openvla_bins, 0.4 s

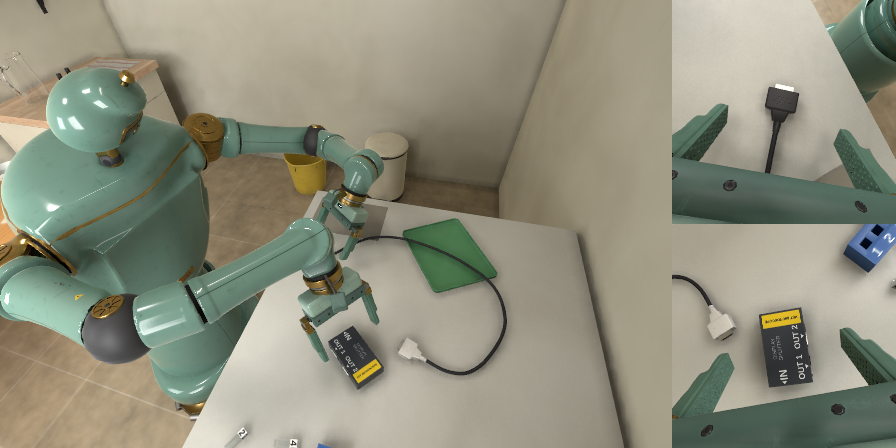R 25 211 648, 33 87 37, -81 46 -36, 110. L -13 43 879, -37 82 43, -56 -57 60, 110. Camera 718, -7 -69 -72

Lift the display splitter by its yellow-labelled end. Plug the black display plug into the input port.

138 152 141 131 129 137 255 128 128 128 128 128 128 255
